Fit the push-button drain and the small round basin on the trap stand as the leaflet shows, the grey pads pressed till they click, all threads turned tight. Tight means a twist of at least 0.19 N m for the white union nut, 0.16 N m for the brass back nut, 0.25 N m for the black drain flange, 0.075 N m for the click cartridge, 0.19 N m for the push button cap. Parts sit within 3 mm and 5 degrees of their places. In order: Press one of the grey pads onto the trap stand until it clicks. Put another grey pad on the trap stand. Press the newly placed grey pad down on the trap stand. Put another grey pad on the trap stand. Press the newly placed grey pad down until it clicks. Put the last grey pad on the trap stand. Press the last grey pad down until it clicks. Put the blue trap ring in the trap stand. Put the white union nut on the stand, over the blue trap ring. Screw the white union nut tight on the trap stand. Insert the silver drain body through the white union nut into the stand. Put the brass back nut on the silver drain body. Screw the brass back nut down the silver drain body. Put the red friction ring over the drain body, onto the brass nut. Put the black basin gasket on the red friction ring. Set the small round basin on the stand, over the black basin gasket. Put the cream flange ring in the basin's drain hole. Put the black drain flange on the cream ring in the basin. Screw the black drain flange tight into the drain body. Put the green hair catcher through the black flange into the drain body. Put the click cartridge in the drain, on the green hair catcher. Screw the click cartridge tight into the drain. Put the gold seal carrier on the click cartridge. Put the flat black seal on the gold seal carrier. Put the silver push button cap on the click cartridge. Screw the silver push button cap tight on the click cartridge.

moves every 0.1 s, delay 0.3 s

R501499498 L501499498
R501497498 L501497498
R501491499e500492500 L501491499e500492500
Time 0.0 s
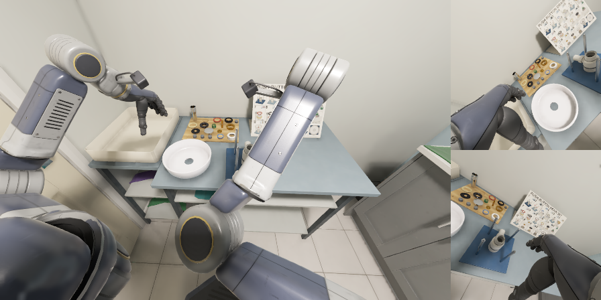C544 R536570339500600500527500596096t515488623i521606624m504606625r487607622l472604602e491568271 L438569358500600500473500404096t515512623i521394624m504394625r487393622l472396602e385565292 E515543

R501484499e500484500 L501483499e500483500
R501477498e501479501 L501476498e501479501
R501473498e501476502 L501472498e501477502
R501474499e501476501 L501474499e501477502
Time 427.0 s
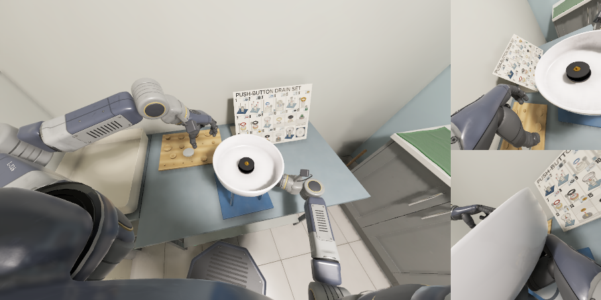C552 R517629321403514480480500598015t514527624i515568625m507546563r490543556l478542551e562632229 L476601343500600500430500429070t515496625i524411625m507411625r490459565l479461559e386560297 E513552

L473543528501502500500e501522492
L473543527501503500500
L472543527501503500500
L473543527501503500500
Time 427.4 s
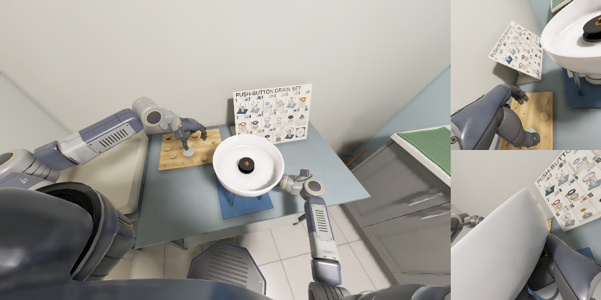C552 R517629321403514480480500598015t514527624i515568625m507546563r490543556l478542551e562632229 L464620356500600500427500431070t515496625i524411625m507411625r490459565l479461559e384572290 E513552

L478542522e510519505
L483537517500502501500
L491521509
L498506502501500500500
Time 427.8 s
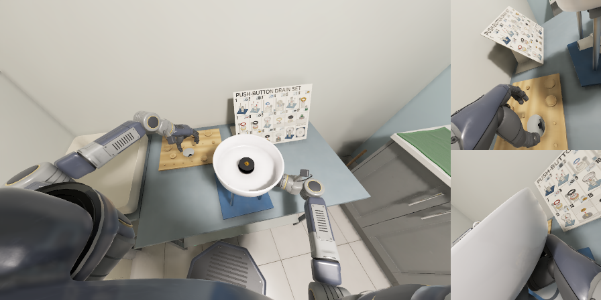C552 R517629321403514480480500598015t514527624i515567625m507546563r490543556l478542551e562632229 L452640368501600500424500435070t515496625i524411625m507411625r490459565l479461559e387583289 E513552

hold
hold
hold
Rt501516495i503485496
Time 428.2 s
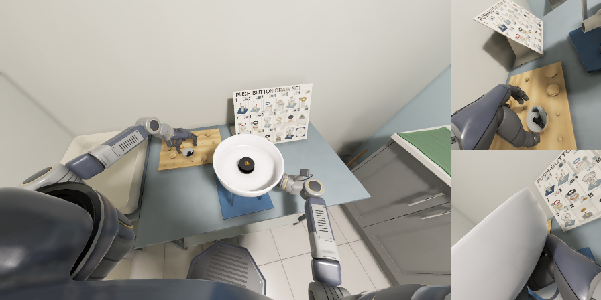C552 R517629321403514480480500598015t514527624i515567625m507546563r490543556l478542551e562632229 L449648372500600500424500436070t515496625i524411625m507411625r490459565l479461559e390588290 E513552

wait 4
L500508497
L501517496
L501518497
L500514498
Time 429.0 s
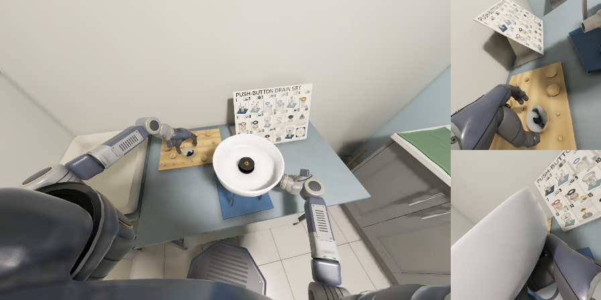C552 R517629321403514480480500598015t515527624i516568625m507546563r490543556l478542551e562632229 L449648372500600500424500435070t515496625i524411625m507411625r490459565l479461559e389588290 E513552

L500508498
hold
hold
Lt500496500i500505500m500504500
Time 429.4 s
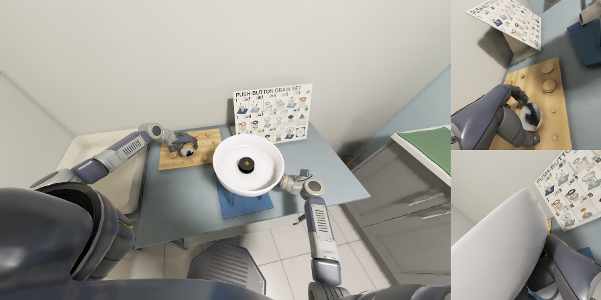C552 R517629321403514480480500598015t515527624i516567625m507546563r490543556l478542551e562632229 L449655371500600500424500435070t515496625i524411625m507411625r490459565l479461559e391592289 E513552

Lt500489500i500506500m500510500
Li500506500m500505500
Lt499496500i500506500m500505500
Lt499502500i500501500m500501500
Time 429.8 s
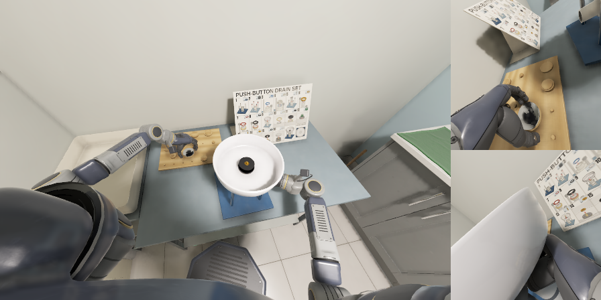C552 R517629321403514480480500598015t515527624i516568625m507546563r490543556l478542551e562632229 L449656371500600500424500435066t516494625i524413625m507413625r490459565l479461559e391592288 E513552

Lt500497499i500502500m500504499
Lt501491499i499503500m500505499r500500498l500500498
Lt501488499i499505500m500506499r500500497l501500497
Lt500490499
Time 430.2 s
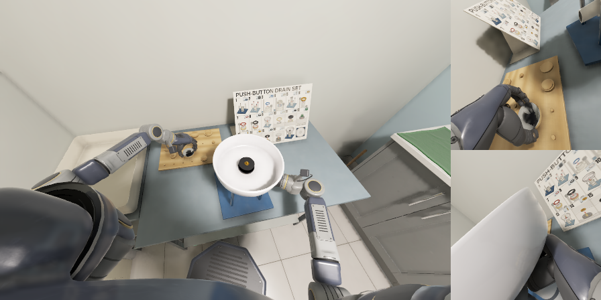C552 R517629321403514480480500598015t515527624i516568625m507546563r490543556l478542551e562632229 L449656371500600500424500435057t515490625i524418625m507418625r490459565l479461559e391592288 E513552

Lt500489499i500506500m500508499r500500497l501499497
Lr500500497
Ll500500498
Lt500489499r500500497l500500498
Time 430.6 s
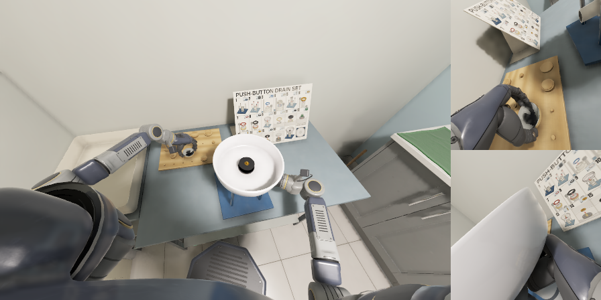C552 R517629321403514480480500598015t515527624i516568625m507546563r490543556l478542551e562632229 L449656371500600500424500435053t515487624i523419625m507418625r490459563l479461557e391592288 E513552

L501497499
Rt501516496 L503484497r500499497l500499498
L506469495e492483502
L515458488500498500500e490476503
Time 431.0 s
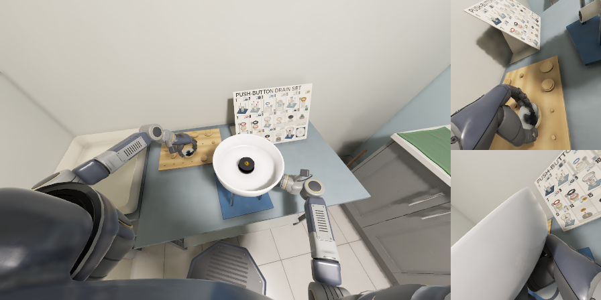C552 R517629321403514480480500598015t515527624i516568625m507546563r490543556l478542551e562632229 L449656371500600500424500435053t515487624i524420626m507419625r490459559l479460554e391592288 E513552

L523452482500497500500r499499499l500499499e490474503
L527449479500497500500
L528449479500497500500
L528449479499498500500e498473511
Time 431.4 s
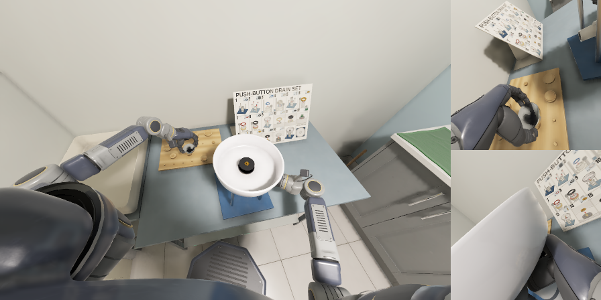C552 R517629321403514480480500598015t515527624i516567625m507546563r490543556l478542551e562632228 L454642367500600500425500434053t515487624i524420626m507419625r491458557l479459552e388586289 E513552

L527449479499498500500e500469514
L527449479500497500500
L528450479500497500500
L530454478499497500500
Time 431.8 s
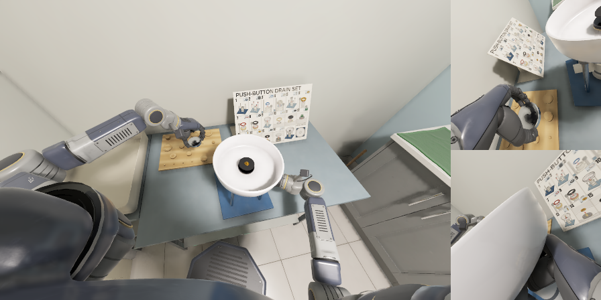C552 R517629321403514480480500598015t515527624i516567625m507546563r490543556l478542551e562632229 L465619358500600500427500431052t515487624i524421626m507419625r490458557l478459552e385575291 E513552

L532461476499497500500e513470521
L534471474500496500500e516470521
L537480472500496500500e521476524
Rt502516496i501485496 L541491469500496500500e528481528
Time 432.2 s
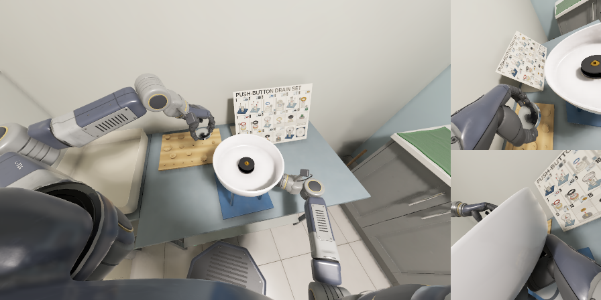C552 R517629321403514480480500598015t515527624i516567625m507546563r490543556l478542551e562632229 L478598349500600500431500428052t515487624i524421626m507419625r490458557l478459552e388561299 E513552

L544500467500496499500e535483530
L546508466499495499500e545484532
L546512465499495500500
L540516469500496500500
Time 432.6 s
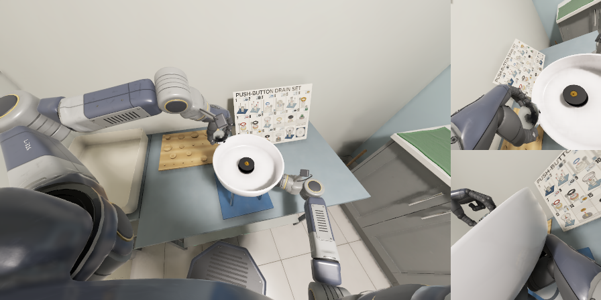C552 R517629321403514480480500598015t515527624i515567625m507546563r490543556l478542551e562632229 L495591336499600501435500424052t515487624i524421626m507419625r490458557l478459552e398550309 E513552

L531518476500497500500
L517511487500498499500
L505503495
hold
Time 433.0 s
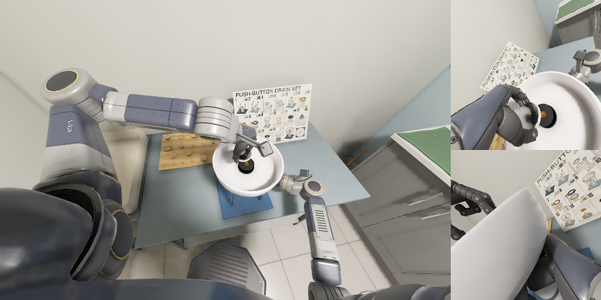C552 R517629321403514480480500598015t515527624i515568625m507546563r490543556l478542551e562632229 L513598322499600500440500420052t515487624i524421626m507419625r490458557l478459552e419545322 E513552

hold
hold
hold
hold
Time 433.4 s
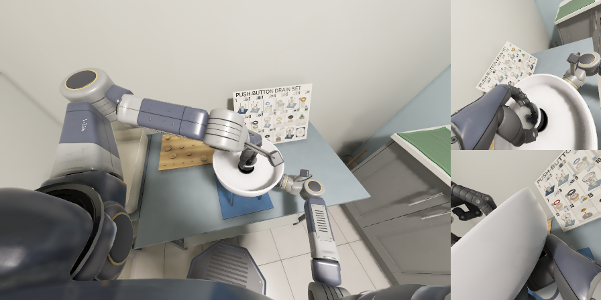C552 R517629321403514480480500598015t515527624i515568625m507546563r490543556l478542551e562632229 L516600320500600500441500419052t515487624i524421626m507419625r490458557l478459552e426546325 E513552

L499505500
L499510500
L499510500
L499507499
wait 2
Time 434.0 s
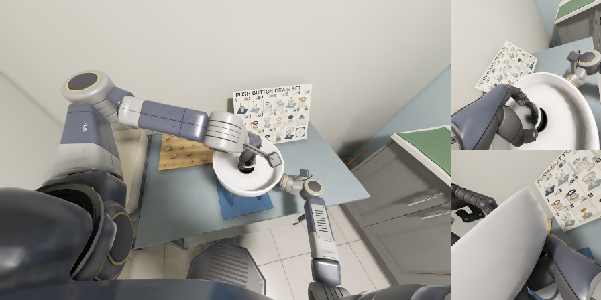C552 R517629321403514480480500598015t515527624i515568625m507546563r490543556l478542551e562632229 L516602321500600500441500419052t515487624i524421626m507419625r490458557l478459552e425548325 E513552

L500500499
hold
hold
hold
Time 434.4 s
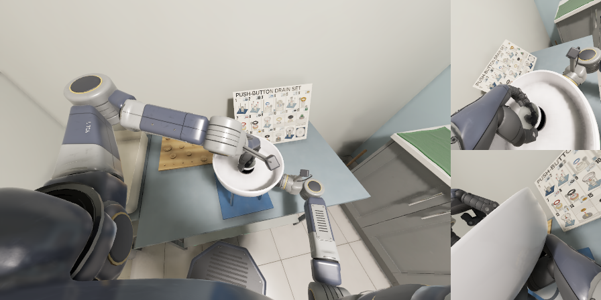C552 R517629321403514480480500598015t515527624i515568625m507546563r490543556l478542551e562632229 L516604321500600500441500419052t515487624i524421626m507419625r490458557l478459552e425549325 E513552

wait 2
Rt501516496 L500499499500520501500t499484498i499507499m499509498r500499499e482492492
L500500499500539501500t499483498m499510498e468475483
L498500499500542500500t500482498i499508499m500511498e471473482
L499499499500538499500l500500499e480486487
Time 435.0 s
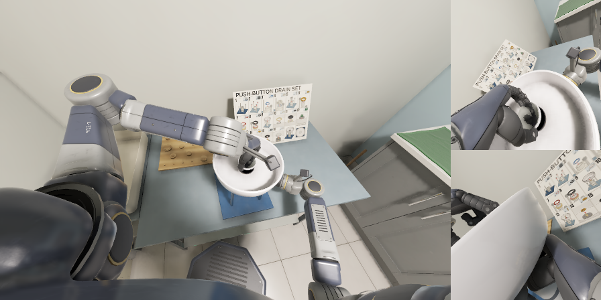C552 R517629321403514480480500598015t515527624i515568625m507546563r490543556l478542551e562632229 L516604321500600500441500419052t515487624i524421626m507419625r490458557l478459552e425549325 E513552

L500499500499535499500
L500499500499535499500t501484498m500510498
L499499500500537499500e498534505
L500500499500539499500t500486498i499506499m500509498
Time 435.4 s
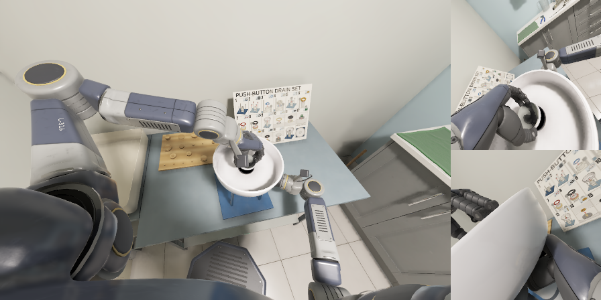C552 R517629321403514480480500598014t515527624i515568625m507546563r490543556l478542551e562632229 L516604321499600500407499465051t514486624i524421625m506419625r490457556l478459551e414540319 E513552

L500500499500544500500
L500500499499550500500t499487499m500508499e533526515
L500500499499553500500t500486499m500509499
L500500499500554500500e548506515
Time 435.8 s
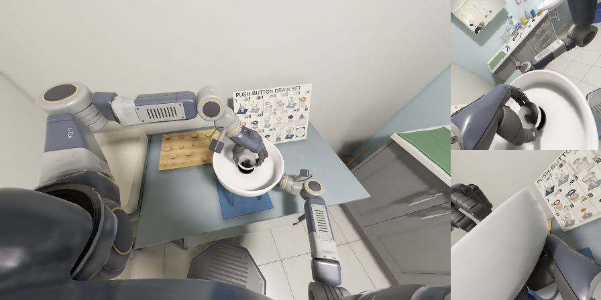C552 R517629321403514480480500598014t515527624i515568625m507546563r490543556l478542551e562632229 L516604321500600501402500519051t515487624i524421625m506419625r490457556l478459551e414553321 E513552

L500500499500554501500t500485498
L500500499500552501500t500487499m500508499e553496509
Rt500515496 L500500499500535501500t500495500i500502500m500503500
L499499499500514501500t500501500i500499500m500499500
